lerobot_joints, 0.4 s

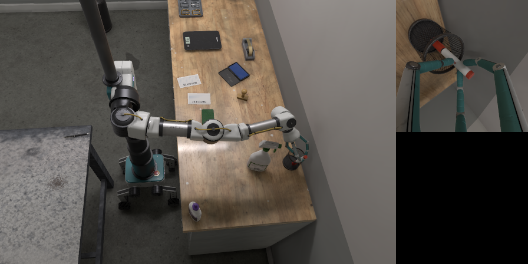R joints 85 13 -72 25 -145 67 -117, 903 -311 1148, 51 -47 -72, 49 -52 70, 23, tips 0 -28 200, 13 2 199, -13 2 199. Torso joints 529. Base. Camera 240 -888 2523, 8 48 -87, 100 -8 5
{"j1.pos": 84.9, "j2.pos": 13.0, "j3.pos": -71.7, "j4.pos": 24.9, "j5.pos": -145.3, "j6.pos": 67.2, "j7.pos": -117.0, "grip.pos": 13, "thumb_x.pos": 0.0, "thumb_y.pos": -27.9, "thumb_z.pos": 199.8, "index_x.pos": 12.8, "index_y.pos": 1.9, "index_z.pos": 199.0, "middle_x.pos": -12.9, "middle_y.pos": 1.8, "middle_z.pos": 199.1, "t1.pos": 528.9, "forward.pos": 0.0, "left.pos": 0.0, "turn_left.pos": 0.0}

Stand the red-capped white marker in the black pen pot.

{"j1.pos": 85.1, "j2.pos": 12.3, "j3.pos": -76.1, "j4.pos": 22.9, "j5.pos": -141.5, "j6.pos": 65.1, "j7.pos": -116.3, "grip.pos": 5, "thumb_x.pos": 0.0, "thumb_y.pos": -27.5, "thumb_z.pos": 199.7, "index_x.pos": -8.1, "index_y.pos": 0.0, "index_z.pos": 191.9, "middle_x.pos": 8.0, "middle_y.pos": -0.8, "middle_z.pos": 192.0, "t1.pos": 529.5, "forward.pos": 0.0, "left.pos": 0.0, "turn_left.pos": 0.0}
